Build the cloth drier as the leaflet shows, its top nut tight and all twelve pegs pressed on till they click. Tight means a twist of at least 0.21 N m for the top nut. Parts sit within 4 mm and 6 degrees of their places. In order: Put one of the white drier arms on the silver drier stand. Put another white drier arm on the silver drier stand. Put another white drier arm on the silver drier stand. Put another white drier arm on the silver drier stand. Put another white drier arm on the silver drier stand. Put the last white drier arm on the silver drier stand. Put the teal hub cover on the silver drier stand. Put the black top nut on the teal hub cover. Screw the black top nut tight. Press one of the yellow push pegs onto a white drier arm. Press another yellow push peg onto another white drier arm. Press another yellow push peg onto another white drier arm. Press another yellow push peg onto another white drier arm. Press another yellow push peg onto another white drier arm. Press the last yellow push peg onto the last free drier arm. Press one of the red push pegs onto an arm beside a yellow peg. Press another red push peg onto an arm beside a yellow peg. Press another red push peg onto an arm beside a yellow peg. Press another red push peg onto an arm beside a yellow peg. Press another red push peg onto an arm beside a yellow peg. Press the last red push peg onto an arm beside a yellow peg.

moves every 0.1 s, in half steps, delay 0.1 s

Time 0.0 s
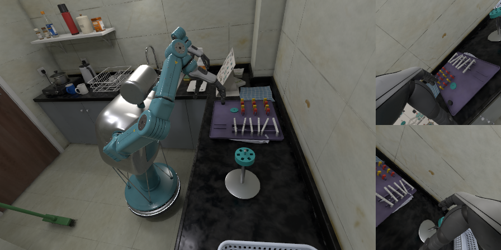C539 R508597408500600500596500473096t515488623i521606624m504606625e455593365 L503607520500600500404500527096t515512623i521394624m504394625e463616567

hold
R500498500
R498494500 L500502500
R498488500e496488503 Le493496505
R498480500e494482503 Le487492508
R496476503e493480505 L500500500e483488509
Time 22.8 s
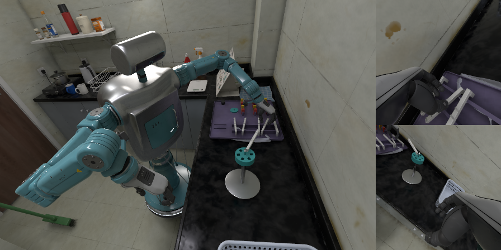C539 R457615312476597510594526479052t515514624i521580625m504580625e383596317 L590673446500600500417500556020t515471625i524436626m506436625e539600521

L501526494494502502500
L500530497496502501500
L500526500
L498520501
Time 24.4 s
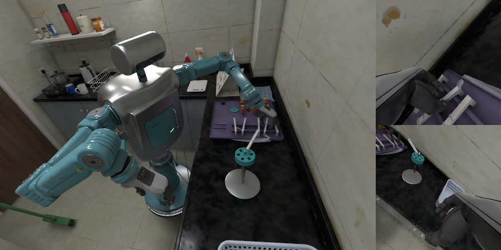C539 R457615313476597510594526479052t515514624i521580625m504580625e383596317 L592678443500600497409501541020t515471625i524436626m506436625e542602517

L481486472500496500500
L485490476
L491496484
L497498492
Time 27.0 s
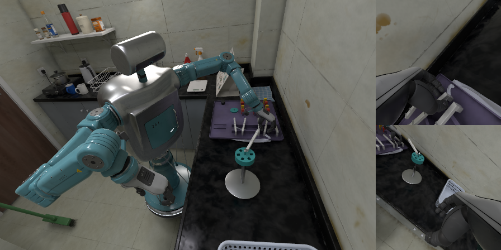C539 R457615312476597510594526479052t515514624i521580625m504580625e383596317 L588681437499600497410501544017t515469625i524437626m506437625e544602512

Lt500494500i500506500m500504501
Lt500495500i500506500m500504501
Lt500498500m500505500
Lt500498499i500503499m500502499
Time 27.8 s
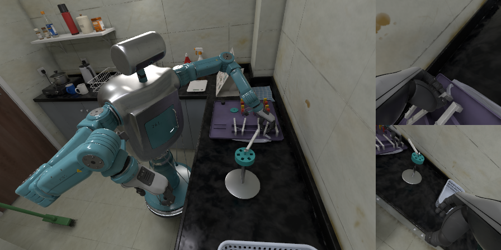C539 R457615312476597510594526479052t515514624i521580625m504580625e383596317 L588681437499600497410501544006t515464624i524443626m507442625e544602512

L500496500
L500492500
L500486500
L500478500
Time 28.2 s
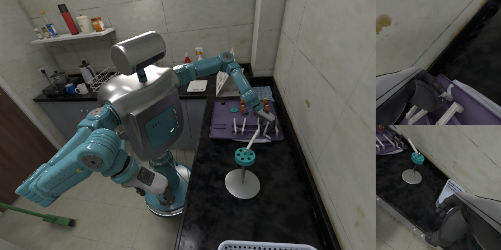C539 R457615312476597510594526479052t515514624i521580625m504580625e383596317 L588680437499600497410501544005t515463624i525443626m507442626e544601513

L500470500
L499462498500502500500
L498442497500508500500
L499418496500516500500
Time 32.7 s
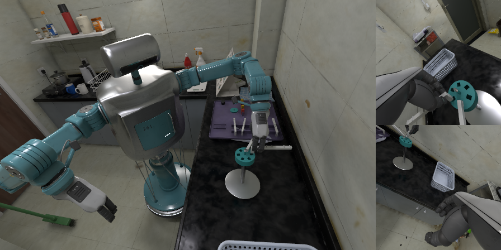C539 R419615307479597516586526455052t515514624i521580625m504580625e349596331 L545629361500600499508501600005t516463625i524444626m507442625e554585457

L499506502
L500510500
L500514500
L500512500
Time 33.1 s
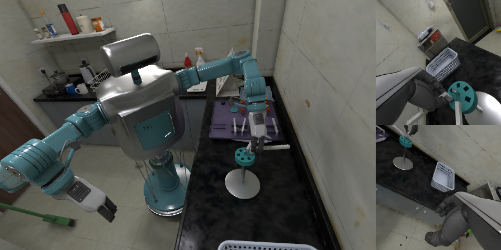C539 R419615307479597516586526455052t515514624i521580625m504580625e349596331 L544630361501600496503504600005t516463625i524444626m507442625e554584459

L500510500
L500508500
hold
L500500500
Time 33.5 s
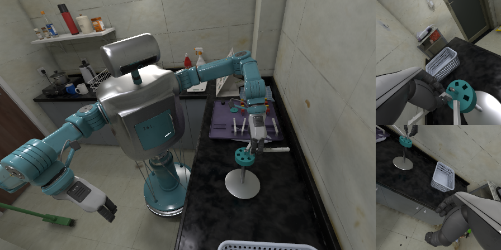C539 R419615307479597516586526455052t515514624i521580625m504580625e349596331 L544632361501600496503504600005t516463625i524444626m507442625e555585459

hold
L500500500
L497506500500502497500
L497514500498504496500
L497518500
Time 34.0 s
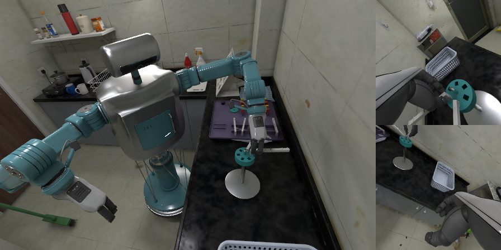C539 R419615307479597516586526455052t515514624i521580625m504580625e349596331 L544633361502600496504504600005t516463625i524443626m507442625e555585459

L499516502
L499510502
Lt501489496m499504498
hold
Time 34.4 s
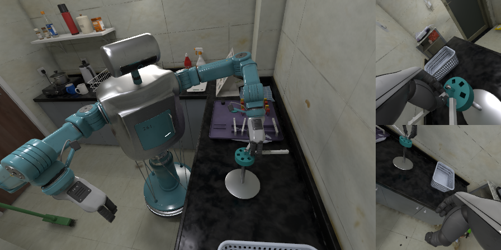C539 R419615307479597516586526455052t515514624i521580625m504580625e349596331 L544636361503600495505504600005t516463625i524443626m507442625e555587459

L498500499
Lt501491498i499505498m500503499
Lt500497500i500502500m500501500
L500498500t500501500i500499500m500499500
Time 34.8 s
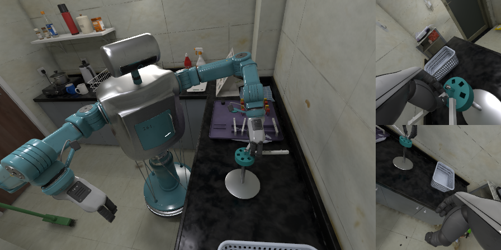C539 R419615307479597516586526455052t515514624i521580625m504580625e349596331 L544636361503600495505504600006t515464625i524444626m506442625e555587459

L500496500i500498500m500499500
L500494500t501502500i500498500m500498500
L500492500t501502500i500497500m500497500
L500490500501500498500t500505500i500493500m500494500
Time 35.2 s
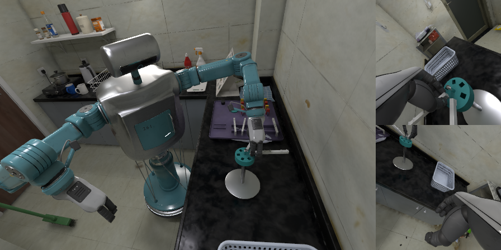C539 R419615307479597516586526455052t515514624i521580625m504580625e349596331 L544635361503600495505504600010t516466625i524441626m506440625e555587459

L500482500m500496500
L500474500
L500468500i500499500
L503462502
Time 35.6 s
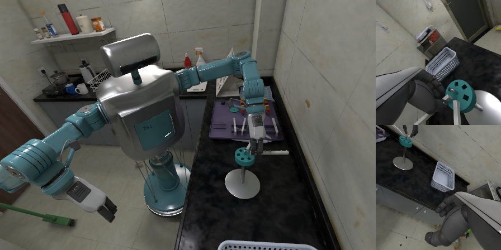C539 R419615307479597516586526455052t515514624i521580625m504580625e349596331 L544630361503600496505504600020t515470625i524435626m506436625e554585459

L515448520500492500500
L534438542500482500500e498482542
L557454570500472500500e499494566
L578478592502466501500e499512586
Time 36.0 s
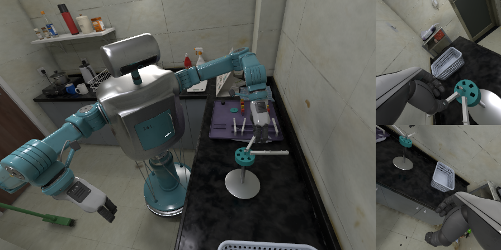C539 R419615307479597516586526455052t515514624i521580625m504580625e349596331 L549620367504600496496504600019t515470625i524435626m506436625e554582463

L585494602502460501500e495522590
L587498603502456501500e491528589
L587500603502456501500e487530579
L587502603502456501500
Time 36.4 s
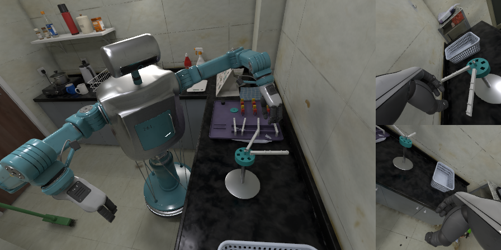C539 R419615307479597516586526455052t515514624i521580625m504580625e349596331 L567618389504600497466504594019t515470625i524435626m506436625e553586482

L588508602503454502500
L586514601502452501500
L582536597502452501500
L575562589502452501500
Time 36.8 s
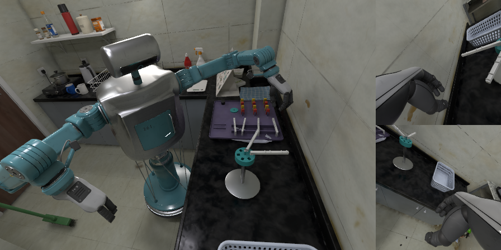C539 R419615307479597516586526455052t515514624i521580625m504580625e349596331 L587622414502600499433502574019t515470625i524435626m506436625e548596499

L566586577502454501500
L555600566502456501500
L545612553502456501500
L535616540500458500500
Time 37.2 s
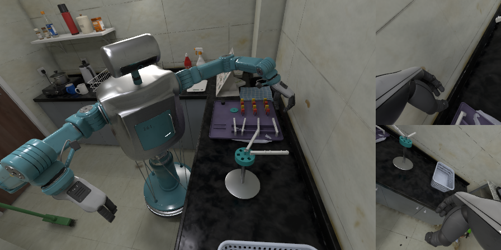C539 R419615307479597516586526455052t515514624i521580625m504580625e349596331 L600643429500600500412500547019t515470625i524435626m506436625e545601505

L523610529500464500500
L515600520500470500500
L509584512500476500500
L505568507500482500500
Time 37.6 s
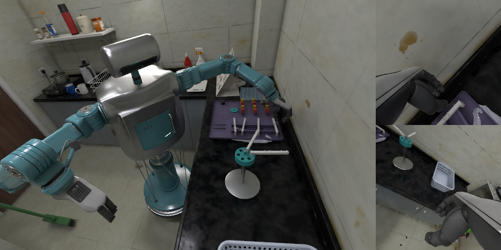C539 R419615307479597515586526455052t515514624i521580625m504580625e349596331 L604663434500600500404500527019t515470625i524435626m506436625e545602505

L503552502498490499500
L502538501498496499500
L500520500
L500508500
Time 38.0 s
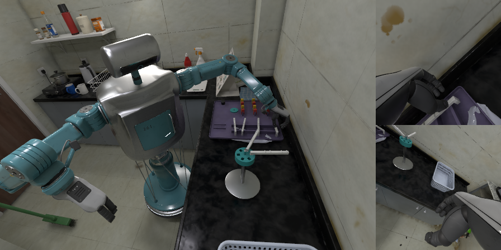C539 R419615307479597515586526455052t515514624i521580625m504580625e349596331 L604673434500600500402500520019t515470625i524435626m506436625e547602501

hold
hold
L495502496497500500500
L491508495496500502500
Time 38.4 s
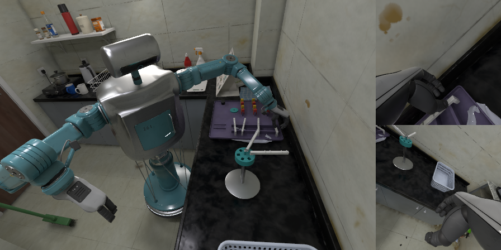C539 R419615307479597516586526455052t515514624i521580625m504580625e349596331 L604674434500600499402500521019t515470625i524435626m506436625e547602501

L494514498496500502500
L500518500
L500524500
L500526500
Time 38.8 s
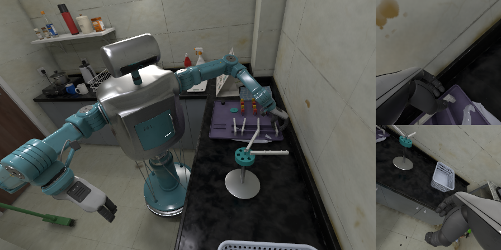C539 R419615307479597516586526455052t515514624i521580625m504580625e349596331 L603678434499600497402500520019t515470625i524435626m506436625e547602501

L500520500
L500512500
hold
hold
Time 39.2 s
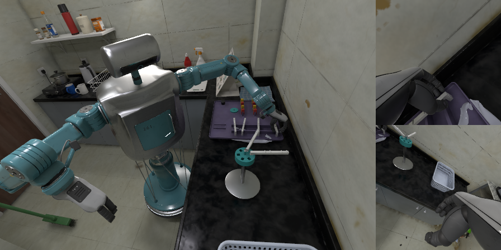C539 R419615307479597516586526455052t515514624i521580625m504580625e349596331 L603681434499600497402500521019t515470625i524435626m506436625e548602500

L500500500
Lt500494500i500507500m500505500
hold
Lt500494500i500508499m500505500
Lt500494500i499508499m500505500
Lt500499500i500504500m500505500
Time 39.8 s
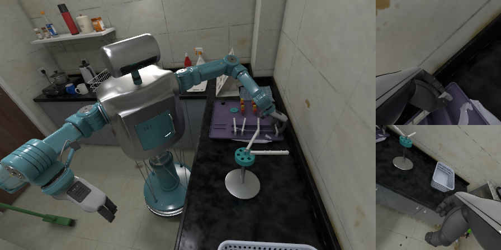C539 R419615307479597516586526455052t515514624i521580625m504580625e349596331 L603681434499600497402500521009t515465625i524442626m506440625e548602499

Li499501499m500503499
Lt501493498i499503499
Lt501488496i499504498m500502498
Lt501486495i499506498m500503498
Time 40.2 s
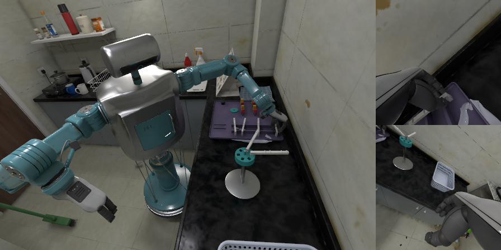C539 R419615307479597516586526455052t515514624i521580625m504580625e349596331 L603681434499600497402500520007t515465625i524444626m506443625e548602499

Lm500504498
L500498500m499505498
L500494500t501489497
L500488500
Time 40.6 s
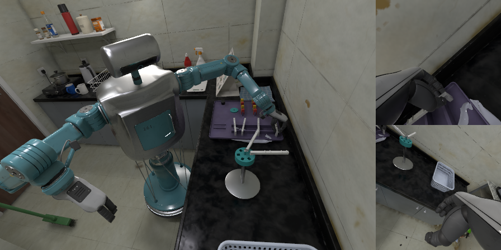C539 R419615307479597516586526455052t515514624i521580625m504580625e349596331 L603681434499600497402500521005t515463624i524444626m507442625e548602500

L500482500
L500474500
L500468500
L500472500
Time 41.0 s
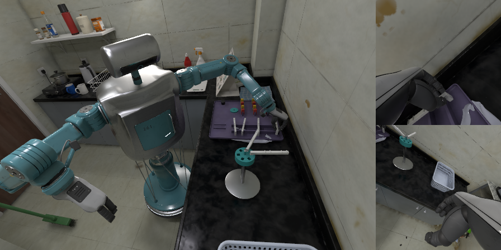C539 R419615307479597516586526455052t515514624i521580625m504580625e349596331 L603677434499600497402500520005t515463625i524444626m506442625e547602501

hold
hold
L500500500
hold
L498484499500504500500
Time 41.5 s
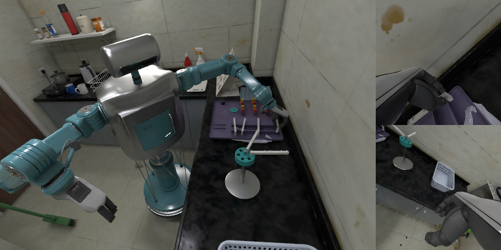C539 R419615307479597516586526455052t515514624i521580625m504580625e349596331 L603673434499600497402500521005t515463625i524444626m506442625e547602502

L498458499500512500500
L497430495500524500500
L493408489500538500500
L486398482502548501500
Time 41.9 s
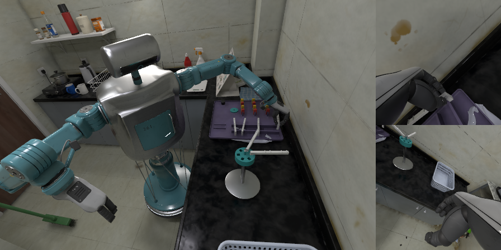C539 R419615307479597516586526455052t515514624i521580625m504580625e349596331 L602662433499600497406500533005t515463625i524444626m506442625e544602506

L481392475503556500500
L475394467501560498500
L470400461500560500500
L463410453500560500500
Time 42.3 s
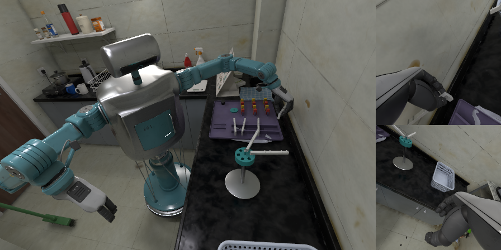C539 R419615307479597516586526455052t515514624i521580625m504580625e349596331 L598639427499600498427500568005t515463625i524444626m506442625e544600506

L456418445500560500500
L451432439500560500500
L448444434500560500500
Re501500498 L443460427501560498500e523468444
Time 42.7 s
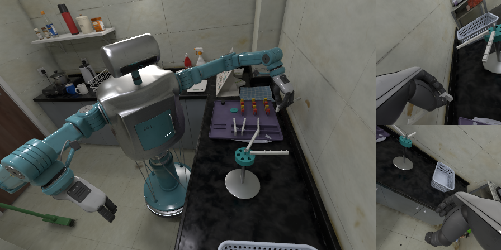C539 R419615307479597515586526455052t515514624i521580625m504580625e349596331 L589624417498600499459500591005t515463625i524444626m506442625e548597499

L439476422501560498500
L438488421500558500500
L435500421500558500500
L435500421500560500500
